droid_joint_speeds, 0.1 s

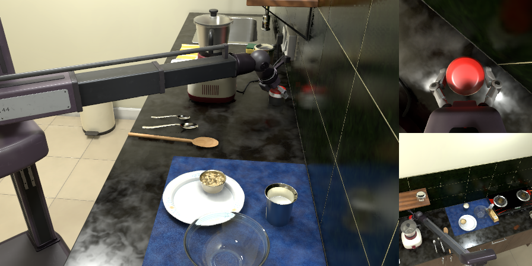R joints -74 228 228 10 -54 162, 317 1015 887, 2 60 -80, 100 -3 0, 61. Torso joints 543. Camera 1145 -29 1523, -66 53 -53, 63 78 0

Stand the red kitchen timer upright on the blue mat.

[0.00, 0.002, 0.002, 0.01, 0.02, 0.00, 0.29, 0.060]
